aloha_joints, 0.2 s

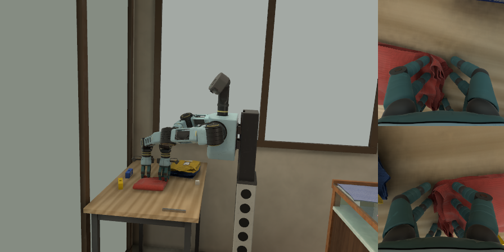R joints 88 30 -112 107 81 -64 -11, 403 -63 819, 1 7 -100, 0 100 7, 38, tips 18 -26 131, 19 28 131, -19 28 131, -19 -27 131. L joints 82 -14 -113 38 -80 75 -22, 522 -52 818, -2 7 -100, 25 -96 -8, 38, tips 18 25 131, 19 -29 131, -19 -29 131, -19 26 131. Torso joints 690. Base. Camera -71 1660 1450, 18 -97 -16, -98 -19 4
[1.434, -0.250, -1.976, 0.669, -1.393, 1.305, -0.392, 0.34, 0.018, 0.025, 0.131, 0.019, -0.029, 0.131, -0.019, -0.029, 0.131, -0.019, 0.026, 0.131, 1.527, 0.520, -1.961, 1.864, 1.414, -1.116, -0.188, 0.34, 0.018, -0.026, 0.131, 0.019, 0.028, 0.131, -0.019, 0.028, 0.131, -0.019, -0.027, 0.131, 0.690, 0.000, 0.000, 0.000]

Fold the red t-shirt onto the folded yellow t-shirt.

[1.427, -0.258, -1.982, 0.653, -1.394, 1.316, -0.399, 0.25, 0.018, 0.019, 0.131, 0.019, -0.024, 0.131, -0.019, -0.025, 0.131, -0.019, 0.022, 0.131, 1.520, 0.521, -1.956, 1.858, 1.418, -1.106, -0.195, 0.26, 0.018, -0.021, 0.131, 0.019, 0.023, 0.131, -0.019, 0.024, 0.131, -0.019, -0.022, 0.131, 0.690, 0.000, 0.000, -0.001]
